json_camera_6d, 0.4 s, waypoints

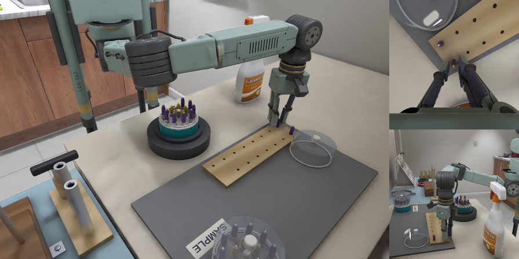R 247 -35 741, -3 81 59, -99 6 -12, 20. Base. Camera 456, 2 -80 -60
{"arm": {"position": [0.247, -0.035, 0.741], "rotation": [0.131, 0.590, -0.797, -0.991, 0.057, -0.120], "gripper": 0.020}, "base": [0.000, 0.000, 0.000]}

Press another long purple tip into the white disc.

{"arm": {"position": [0.247, -0.035, 0.741], "rotation": [0.119, 0.593, -0.797, -0.993, 0.056, -0.106], "gripper": 0.000}, "base": [-0.001, 0.000, 0.000]}
